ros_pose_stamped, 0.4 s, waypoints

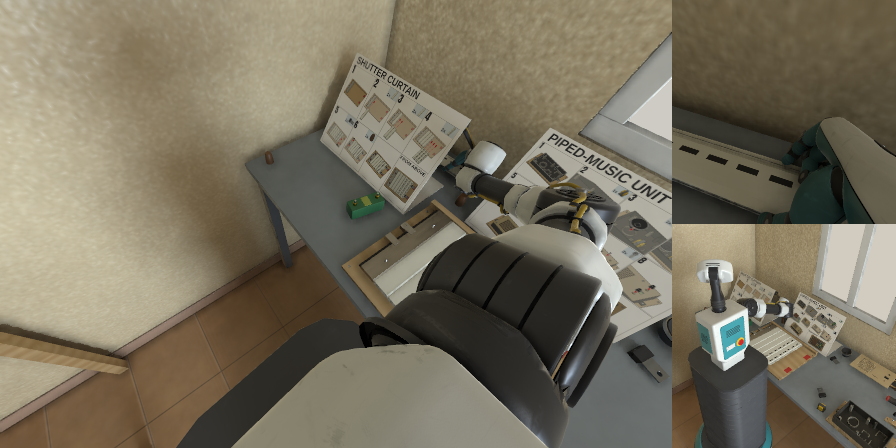R 292 -809 808, 50 -4 -86, -9 -100 0, 36, tips 15 9 124, 14 77 125, 6 43 68, -10 40 60, -21 40 55. Base. Head -42 54. Camera 62 -56 1434, 41 -39 -83, -67 -74 2
pose: {position: {x: 0.2917, y: -0.8088, z: 0.8076}, orientation: {x: 0.965, y: -0.042, z: 0.260, w: 0.012}}
gripper: {position: 0.0357}
thumb: {thumb_x: 0.0151, thumb_y: 0.0092, thumb_z: 0.1244}
index: {index_x: 0.0140, index_y: 0.0765, index_z: 0.1251}
middle: {middle_x: 0.0059, middle_y: 0.0434, middle_z: 0.0681}
ring: {ring_x: -0.0096, ring_y: 0.0397, ring_z: 0.0603}
little: {little_x: -0.0211, little_y: 0.0396, little_z: 0.0548}
base: {forward: 0.0000, left: 0.0000, turn_left: 0.000}
head: {pan: -0.732, tilt: 0.944}

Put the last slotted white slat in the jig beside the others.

pose: {position: {x: 0.2900, y: -0.8174, z: 0.8311}, orientation: {x: 0.965, y: -0.042, z: 0.260, w: 0.011}}
gripper: {position: 0.0213}
thumb: {thumb_x: 0.0177, thumb_y: 0.0439, thumb_z: 0.1173}
index: {index_x: 0.0186, index_y: 0.0454, index_z: 0.1163}
middle: {middle_x: 0.0062, middle_y: 0.0434, middle_z: 0.0636}
ring: {ring_x: -0.0096, ring_y: 0.0407, ring_z: 0.0573}
little: {little_x: -0.0212, little_y: 0.0409, little_z: 0.0517}
